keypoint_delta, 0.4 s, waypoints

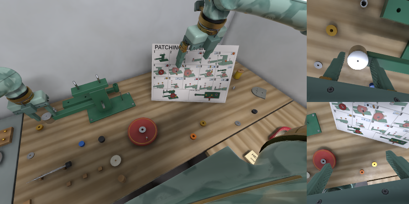R 141 281 412, -9 98 18, 90 0 43, 110. L -476 499 312, 0 100 0, 89 0 45, 51. Base. Head -26 52. Camera 603, 0 79 61, 100 0 0

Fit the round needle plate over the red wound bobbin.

R500500500 L501489500453500478545500524 B500500500
